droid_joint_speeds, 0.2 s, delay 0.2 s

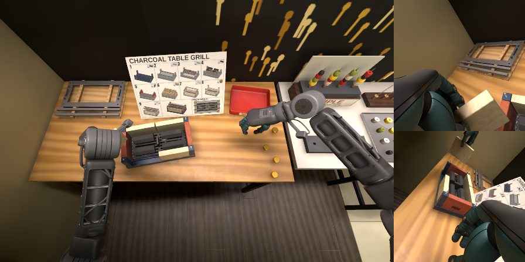R joints 34 50 -43 98 86 -68 -52, 499 -207 193, 0 0 -100, 18 98 0, 20, tips 15 29 124, 24 65 125, 6 64 125, -10 40 66. L joints 0 10 -8 127 -28 -109 57, 435 315 224, 2 4 -100, -50 -87 -4, 17, tips 15 -30 124, 24 -61 125, 6 -62 125, -10 -42 56. Torso joints 723. Base. Head 0 66. Camera 219 0 824, 40 0 -91, 0 -100 0

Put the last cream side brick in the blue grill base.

[0.00, 0.00, 0.00, 0.00, 0.00, 0.00, 0.00, 0.79, 0.000, 0.000, 0.000, 0.000, 0.000, 0.000, 0.000, 0.000, 0.000, 0.000, 0.000, 0.000, -0.16, 0.19, -0.11, 0.17, 0.36, 0.29, -0.32, 0.98, 0.000, 0.000, 0.000, 0.000, 0.000, 0.000, 0.000, 0.000, 0.000, 0.000, 0.000, 0.000, 0.001, 0.000, 0.000, 0.00, 0.00, 0.00]
